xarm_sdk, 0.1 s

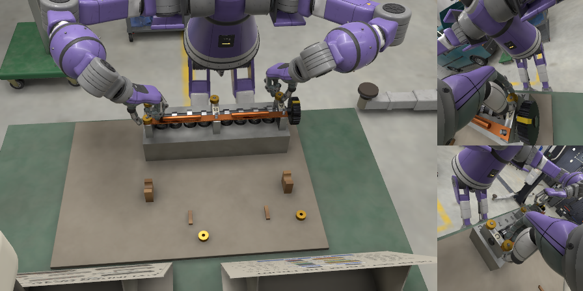R 425 -248 156, 0 0 -100, -44 90 0, 33, tips 15 23 124, 24 71 125, 6 70 125, -10 41 66. L 359 124 152, 0 0 -100, 81 59 0, 17, tips 15 -35 123, 24 -68 125, 6 -66 125, -10 -40 64. Base. Camera 1261 -134 1001, -65 6 -76, 8 100 1
right.set_servo_cartesian([425.2, -247.6, 155.9, 180.0, -0.2, -154.0])
right.set_gripper_position(288)
right.move_thumb(14.8, 22.9, 124.3)
right.move_index(24.1, 70.6, 125.0)
right.move_middle(6.3, 70.4, 125.1)
right.move_ring(-9.6, 40.6, 65.6)
left.set_servo_cartesian([358.5, 124.1, 152.1, -179.9, 0.1, 126.1])
left.set_gripper_position(152)
left.move_thumb(14.9, -34.5, 123.4)
left.move_index(23.6, -67.7, 125.1)
left.move_middle(5.6, -65.6, 124.6)
left.move_ring(-10.1, -40.3, 63.6)
base.move(0.0, 0.0, 0.0)

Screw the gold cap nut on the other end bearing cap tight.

right.set_gripper_position(294)
right.move_thumb(15.0, 22.9, 124.3)
right.move_index(24.1, 70.7, 125.0)
right.move_middle(6.3, 71.1, 125.3)
right.move_ring(-9.7, 40.2, 66.3)
left.set_servo_cartesian([358.5, 124.0, 152.2, -179.9, 0.1, 120.1])
left.set_gripper_position(19)
left.move_thumb(17.2, -54.5, 115.7)
left.move_index(21.8, -56.8, 122.3)
left.move_middle(6.2, -55.0, 120.8)
left.move_ring(-10.1, -40.3, 60.6)
